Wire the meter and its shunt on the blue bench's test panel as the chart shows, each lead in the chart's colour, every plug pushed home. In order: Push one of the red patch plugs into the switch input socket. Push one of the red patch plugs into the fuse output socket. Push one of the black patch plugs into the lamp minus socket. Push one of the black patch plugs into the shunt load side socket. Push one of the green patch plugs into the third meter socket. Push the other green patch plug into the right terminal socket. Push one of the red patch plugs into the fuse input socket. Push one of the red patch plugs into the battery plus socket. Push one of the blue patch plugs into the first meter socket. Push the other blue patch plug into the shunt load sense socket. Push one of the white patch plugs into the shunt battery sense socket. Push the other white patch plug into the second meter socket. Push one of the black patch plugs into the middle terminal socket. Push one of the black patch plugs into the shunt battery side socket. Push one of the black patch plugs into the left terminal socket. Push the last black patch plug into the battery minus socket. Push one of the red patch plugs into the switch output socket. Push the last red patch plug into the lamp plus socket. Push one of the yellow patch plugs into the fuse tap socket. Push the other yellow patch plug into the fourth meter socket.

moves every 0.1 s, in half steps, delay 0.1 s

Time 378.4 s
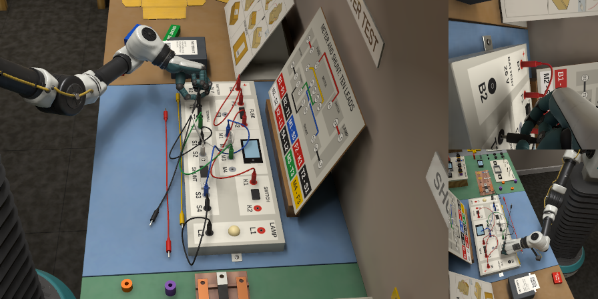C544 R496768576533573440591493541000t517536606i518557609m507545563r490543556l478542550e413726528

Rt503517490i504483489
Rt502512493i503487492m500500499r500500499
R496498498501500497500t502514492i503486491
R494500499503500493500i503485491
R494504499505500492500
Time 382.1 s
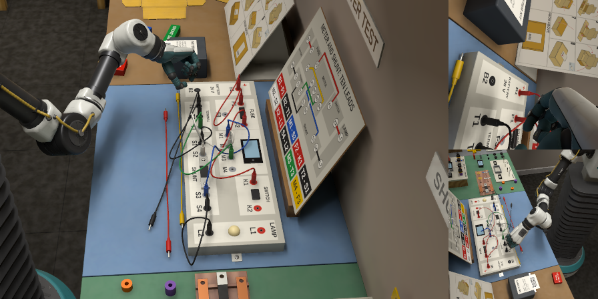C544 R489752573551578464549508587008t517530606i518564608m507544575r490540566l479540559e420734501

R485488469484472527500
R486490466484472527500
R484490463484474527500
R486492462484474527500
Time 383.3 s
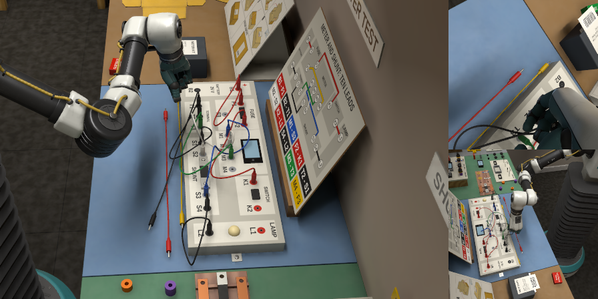C544 R482750550526586455483550585008t517530606i518564608m507544575r490540566l479540559e448706477

R485502453488474531500
R484504451491474531500
R480506449491474531500
R479508447490474530500
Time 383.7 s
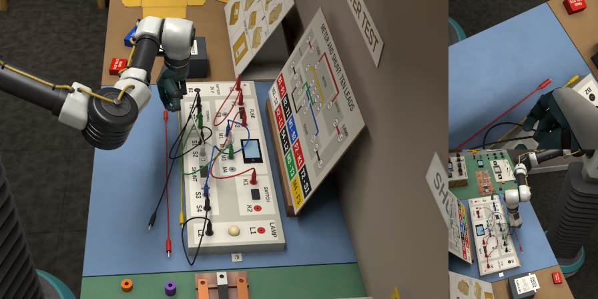C544 R479751540517586452458551575008t517530606i518564608m507544575r490540566l479540559e453695473

R478510443490474530500
R476512439488474531500
R473512434488474531500
R474514431488472531500
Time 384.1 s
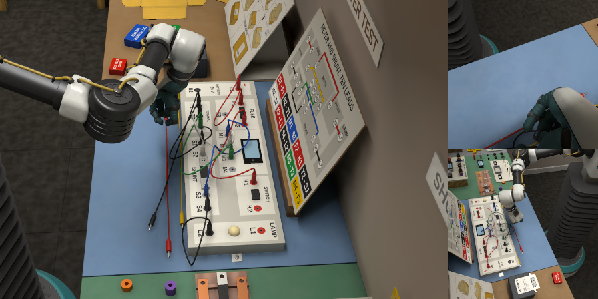C544 R475753529509585448436544563008t517530606i518564608m507544575r490540566l479540559e455688470

R476514428491472531500
R479518424491474531500
R484520421493474530500
R489526415493474530500
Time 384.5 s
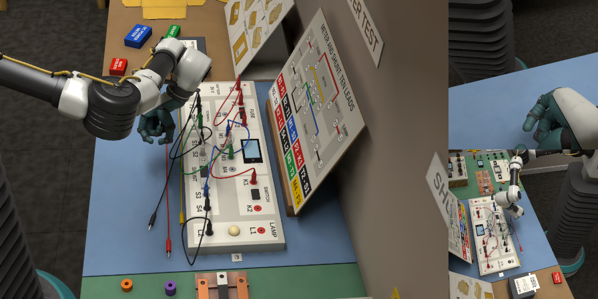C544 R470757515501583444417532546008t517530606i518564608m507544575r490540566l479540559e455684468

R501540410499474529500
R508552408504476528500
R513558414508480524500
R511558430510484520500
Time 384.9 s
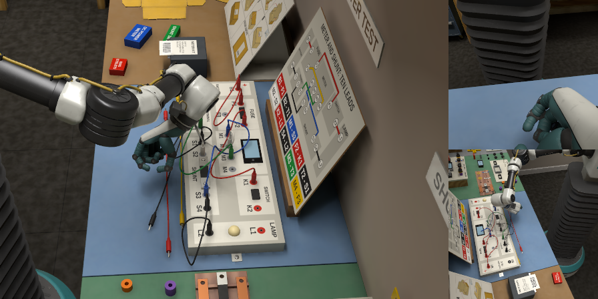C544 R470765498495582443406515530008t517530606i518564608m507544575r490540566l479540559e453688465

R507544451508488514500
R502530468505492508500
R499512487
R498502497
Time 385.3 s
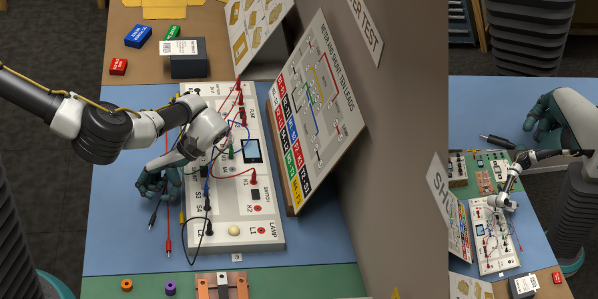C544 R472775487490584447403503523008t517530606i518564608m507544575r490540566l479540559e450697464

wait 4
R497496502
hold
R497496502
hold
hold
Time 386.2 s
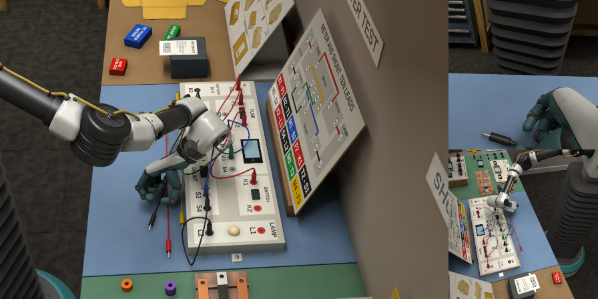C544 R472776486490584447403503522008t517530606i518564608m507544575r490540566l479540559e449698464

R489512479502498499500
R483526461502494499500
R483532461
R489526479
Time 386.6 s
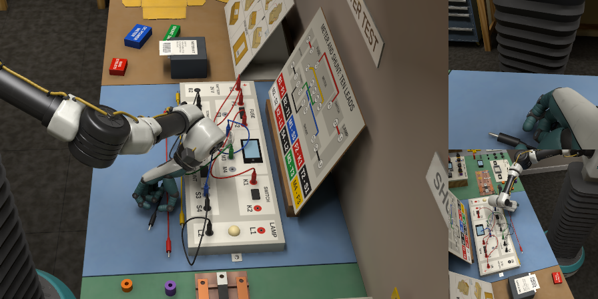C544 R471779482492584447402503520008t517530606i518564608m507544575r490540566l479540559e449697462

R495520492
R497514499500500500500
hold
hold
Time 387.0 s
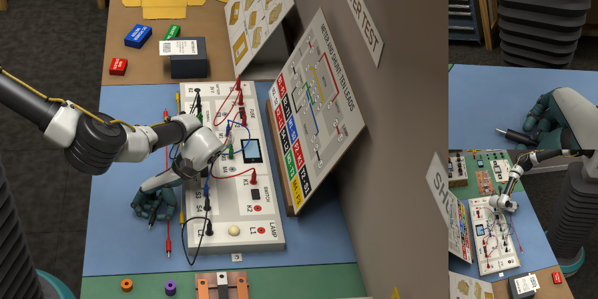C544 R470784480492584447402502520008t517530606i518563607m507544575r490540566l479540559e447701462

hold
hold
R497500502t500504500i500496501
hold
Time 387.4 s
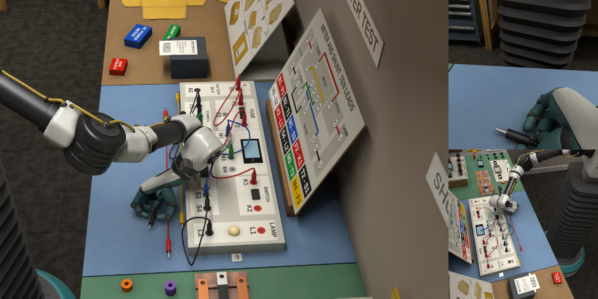C544 R470784480492585447402502520008t517530606i518563607m507544575r490540566l479540559e447702462

Rt500504500i500496501
Rt500503500i501495500
Ri501495500
Rt500498500i501495500
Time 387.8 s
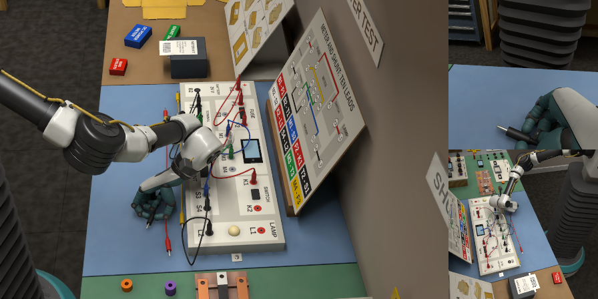C544 R470784480492585447402502520002t518535607i519559608m507544575r490540566l479540559e447702462

Rt500501498i500497498m500500499r500500499
Rt500506497i500494497m500500497r500500497l500500498
Rt501510495i501492495
Rm500500497r500500497l501500497
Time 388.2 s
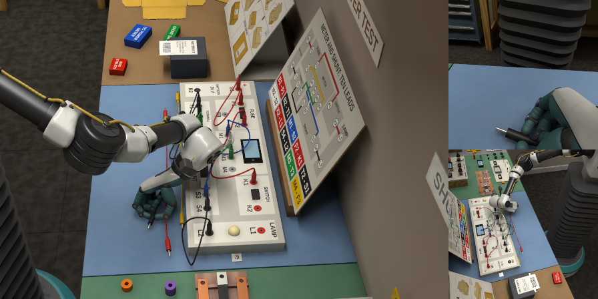C544 R470784480492585448402502519001t518535606i519557607m507544573r490541565l479540558e447702462

Rt501509496i502492496m500500497r500500497
Rm500500497l501501498
R500496500m500500497r500500497l500500498
R499488498m500500497l500500498
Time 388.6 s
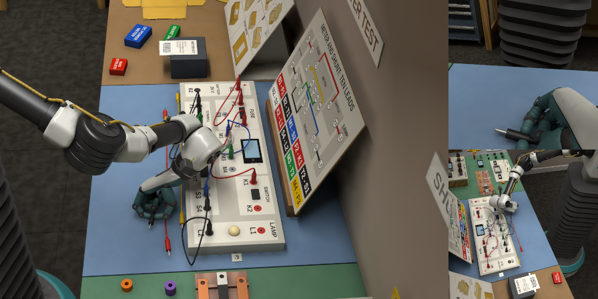C544 R470784480492585448402502519000t518536606i520557607m507544569r490541562l479540555e447702462

R499478498m500500497r500500497l500500498
R497468499t501506497i500494497m500500497r500501497l500501498
R497466502t500503499i499496499m500500497l500501498
R497466502r500501498l500501498
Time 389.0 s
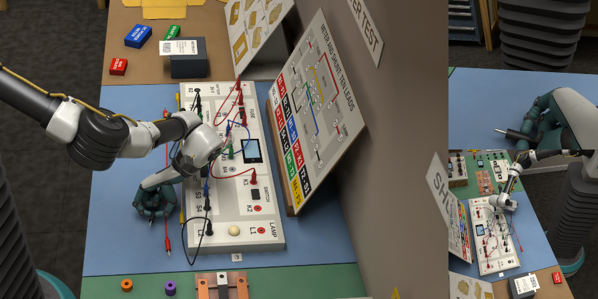C544 R470780480492585447402503520000t518535606i519557607m507544565r490541559l479541553e448698461

R497474502i500496498m500501498r500501498
Rt501504498m500501499
hold
hold
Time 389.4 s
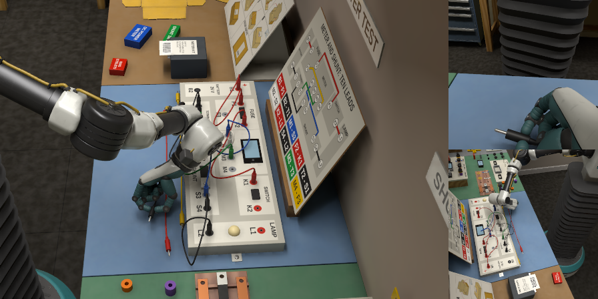C544 R470777480492585447402503520001t517535606i518557608m507545563r490542557l478541551e451691461

R491478520494506499500t501505498i501495498m500500501r500501500
R485458540491512496500t501508496i502492496
R482438565486518492500
R482428582485522491500t501509496m500500499
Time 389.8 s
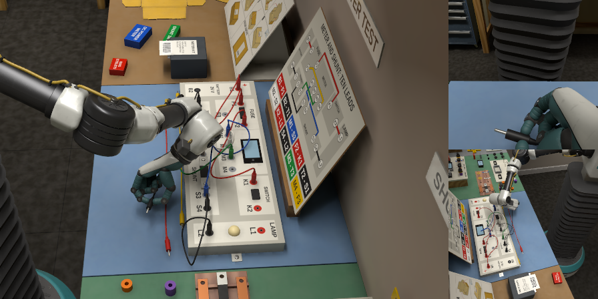C544 R469772485490582444403505524000t518535606i519556608m507545564r490543557l478541551e452689462

R489428596487526487500r499501499
R501436603494530483500
R512448603502532477500t501511495i501490494
R522458599507530474500t501510495i501491495
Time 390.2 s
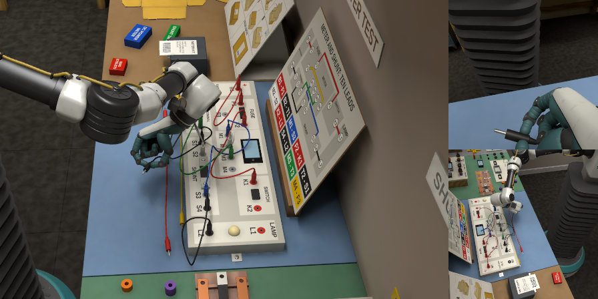C544 R468759504488580441410517541000t517535606i520556608m507545563r490543556l478541551e454685466

R529466595512530474500t501511494i501489494
R528470591512530474500t502513493i501488493
R530474585512530474500t502515491i501486491
R530476583511530472500t502517490i502485490
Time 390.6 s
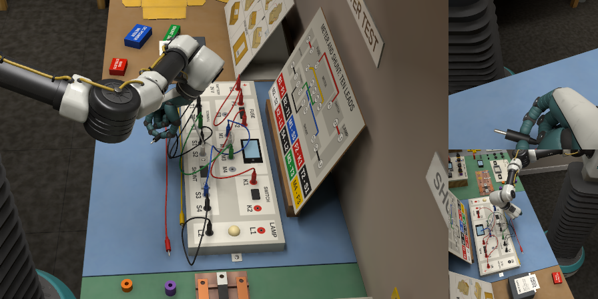C544 R474753522491585449425528560000t517536606i520556608m507545563r489543556l478541551e455688470

R530478578511530472500t503518489i502483488
R528478575510530470500
R524480572510528470500
R523480571512528469500
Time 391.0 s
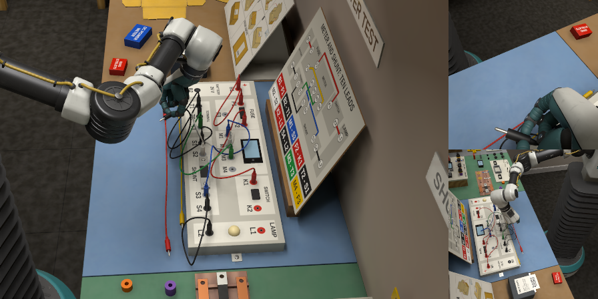C544 R480750538498590456445536575000t517536606i519556607m507545563r489543556l478541551e454694475

R522484569513528471500
R523484571513528471500
R523486571514528470500
R523488571514528470500
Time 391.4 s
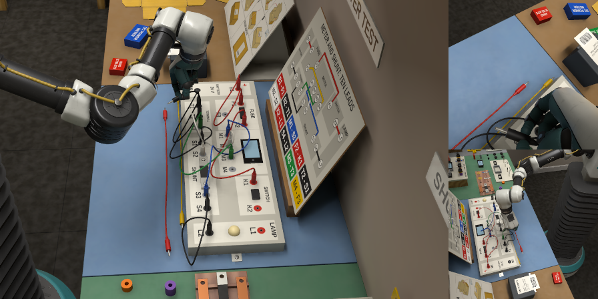C544 R485747552508592463468538587000t517536606i519556607m507545563r489543556l478541551e451700481

R523490571515528472500
R523494571515528472500
R523498571515528472500
R522504566515528472500
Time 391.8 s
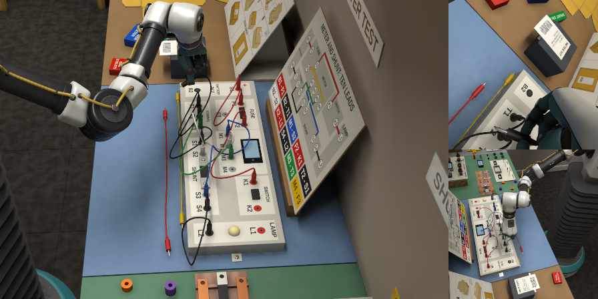C544 R491746566519593470492532594000t517536606i519556607m507545563r489543556l478541551e446710491

R521510564514528473500
R522516557512530474500
R521524553512530474500
R520530547514530473500
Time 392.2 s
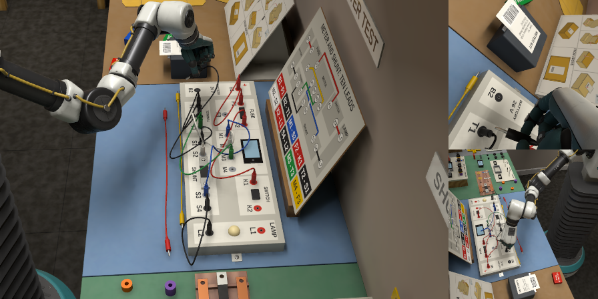C544 R496748579529592474516522596000t517536606i519556607m507545563r489543556l478541551e437718504

R516540542514530473500
R515544535514528473500
R510550531514524473500
R504548528512518474500
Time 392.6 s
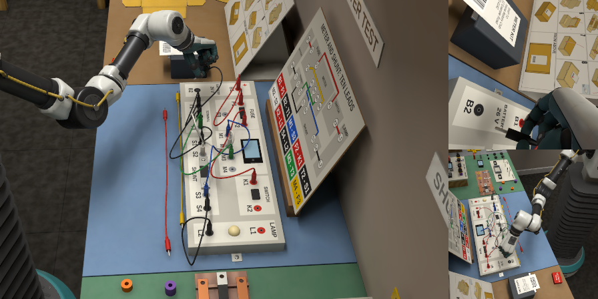C544 R500756588539589475538509592000t517536606i519556607m507545563r489543556l478541551e428724513

R498540520510512478500
R494530513507506484500t503516491i503485490
R498526504t503514492i503487492
R499526498502500496500t502510495i502491495m500501499r500500499l500501499
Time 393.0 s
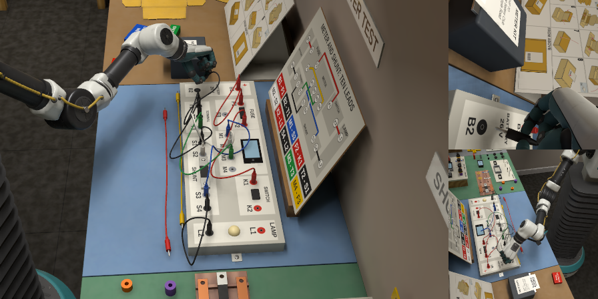C544 R500764592549584477545498589000t517536606i519556608m507545563r489543556l478541551e421728517

R506522494t502508496i502492496
R507516493
Ri500492495
hold
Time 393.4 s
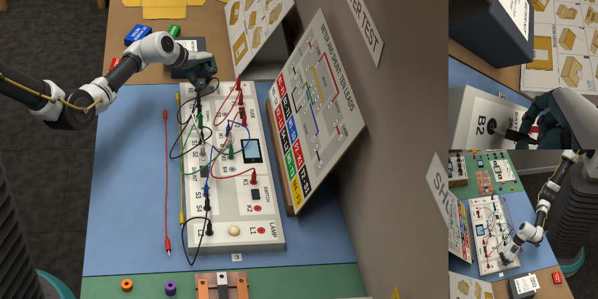C544 R502768592549584478545497589000t517535606i521556608m507546562r490543555l478542550e420729517

hold
hold
hold
R498496497
